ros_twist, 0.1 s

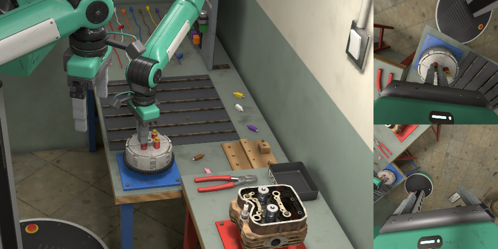R 393 -424 502, 0 0 -100, 0 -100 0, 110. L 380 14 129, 0 -1 -100, -64 77 -1, 9. Base. Camera 728 -1354 1138, -14 82 -56, 98 20 5

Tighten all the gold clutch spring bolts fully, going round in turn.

right_twist: {linear: {x: 0.000, y: 0.000, z: 0.000}, angular: {x: 0.00, y: 0.00, z: 0.00}}
right_gripper: {position: 0.110}
left_twist: {linear: {x: 0.000, y: 0.000, z: 0.000}, angular: {x: 0.00, y: 0.00, z: 0.00}}
left_gripper: {position: 0.000}
cmd_vel: {linear: {x: 0.000, y: 0.000}, angular: {z: 0.00}}
